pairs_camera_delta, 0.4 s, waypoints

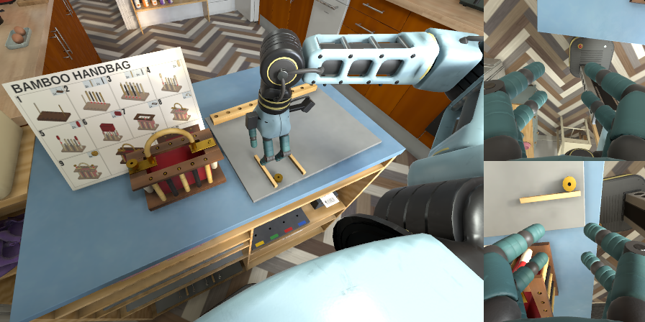R 57 -27 510, -2 59 81, 35 76 -55, 40, tips 18 -28 131, 19 28 131, -19 28 131, -19 -27 131. L -389 85 173, 0 59 81, 86 -41 30, 40, tips 19 28 131, 19 -28 131, -19 -28 131, -19 28 131. Base. Head -31 54. Camera 560, 0 -59 -81

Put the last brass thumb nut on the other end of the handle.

R: position x=+35 y=+64 z=+88 rotation rx=-0.4 ry=-4.4 rz=-7.2 grip=-1 thumb thumb_x=+0 thumb_y=+0 thumb_z=+0 index index_x=+0 index_y=+1 index_z=+0 middle middle_x=+0 middle_y=+0 middle_z=+0 ring ring_x=+0 ring_y=+0 ring_z=+0 | L: position x=+0 y=+0 z=+0 grip=+1 thumb thumb_x=+0 thumb_y=-1 thumb_z=+0 index index_x=+0 index_y=+1 index_z=+0 middle middle_x=+0 middle_y=+1 middle_z=+0 ring ring_x=+0 ring_y=-1 ring_z=+0 | base forward=+0 left=+0 turn_left=+0.0
